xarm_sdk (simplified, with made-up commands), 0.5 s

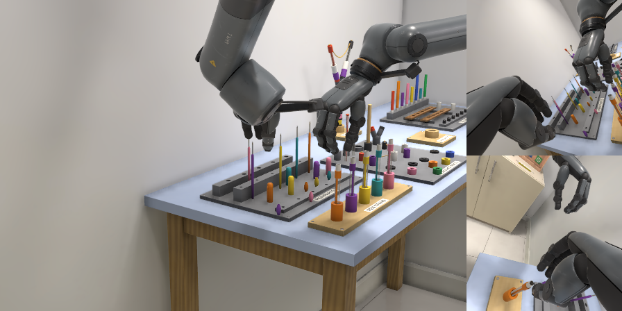R 416 -89 159, 5 0 -100, 54 84 3, 20, tips 17 28 124, 25 65 124, 6 65 125, -13 40 66. L 487 87 207, 17 -48 -86, -50 71 -50, 14, tips 17 -32 124, 25 -62 124, 6 -62 125, -14 -63 121. Camera -12 1062 491, 48 -83 -28, -87 -50 -1
right.set_servo_cartesian([416.2, -88.7, 159.3, 178.4, 2.4, 147.5])
right.set_gripper_position(180)
right.move_thumb(16.8, 28.0, 124.1)
right.move_index(25.1, 64.9, 124.5)
right.move_middle(5.6, 64.8, 125.1)
right.move_ring(-13.1, 40.0, 66.4)
left.set_servo_cartesian([486.8, 87.1, 206.8, -150.0, -7.1, -148.8])
left.set_gripper_position(124)
left.move_thumb(16.6, -31.7, 124.1)
left.move_index(24.9, -62.1, 124.5)
left.move_middle(5.6, -62.4, 124.9)
left.move_ring(-14.0, -62.6, 121.2)

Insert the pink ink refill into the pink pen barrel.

right.set_servo_cartesian([416.3, -88.9, 170.2, 178.4, 2.3, 147.6])
right.set_gripper_position(196)
right.move_thumb(16.8, 26.0, 124.1)
right.move_index(25.1, 68.9, 125.5)
right.move_middle(5.6, 62.8, 123.1)
right.move_ring(-13.2, 40.1, 65.8)
left.set_servo_cartesian([486.8, 87.0, 206.8, -150.0, -7.1, -148.8])
left.set_gripper_position(122)
left.move_thumb(16.9, -31.2, 123.5)
left.move_index(24.5, -61.8, 125.3)
left.move_middle(5.6, -62.8, 124.5)
left.move_ring(-14.4, -62.5, 121.2)
